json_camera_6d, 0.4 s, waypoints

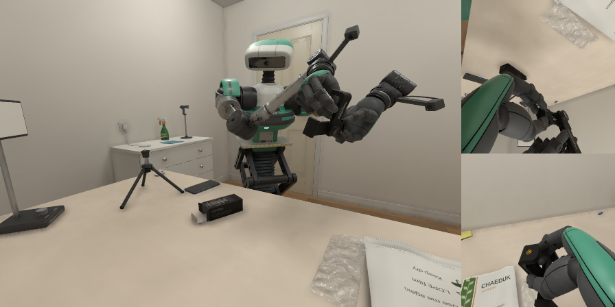R 217 -89 423, 26 85 -46, -89 2 -46, 23, tips 15 28 124, 24 67 125, 6 65 125, -10 43 56, -22 42 50. L 266 -63 478, -83 11 -55, 20 -85 -48, 11, tips 15 -34 124, 24 -59 125, 6 -60 124, -10 -43 56, -22 -42 51. Camera 1077, -3 -98 -20
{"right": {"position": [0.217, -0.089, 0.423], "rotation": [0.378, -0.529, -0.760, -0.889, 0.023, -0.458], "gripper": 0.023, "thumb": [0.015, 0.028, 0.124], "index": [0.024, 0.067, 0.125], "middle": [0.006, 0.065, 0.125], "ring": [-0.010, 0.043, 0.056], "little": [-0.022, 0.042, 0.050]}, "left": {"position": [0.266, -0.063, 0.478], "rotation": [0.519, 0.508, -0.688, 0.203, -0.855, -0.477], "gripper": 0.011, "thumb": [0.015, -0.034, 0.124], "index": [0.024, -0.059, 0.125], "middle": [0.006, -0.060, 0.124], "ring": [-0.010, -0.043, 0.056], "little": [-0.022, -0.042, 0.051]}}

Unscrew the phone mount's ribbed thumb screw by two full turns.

{"right": {"position": [0.217, -0.089, 0.423], "rotation": [0.377, -0.530, -0.760, -0.889, 0.023, -0.458], "gripper": 0.008, "thumb": [0.019, 0.054, 0.114], "index": [0.022, 0.050, 0.119], "middle": [0.006, 0.054, 0.121], "ring": [-0.010, 0.042, 0.056], "little": [-0.021, 0.041, 0.051]}, "left": {"position": [0.286, -0.066, 0.491], "rotation": [0.519, 0.506, -0.689, 0.203, -0.856, -0.476], "gripper": 0.016, "thumb": [0.015, -0.030, 0.124], "index": [0.024, -0.063, 0.125], "middle": [0.006, -0.064, 0.125], "ring": [-0.010, -0.042, 0.057], "little": [-0.021, -0.041, 0.051]}}
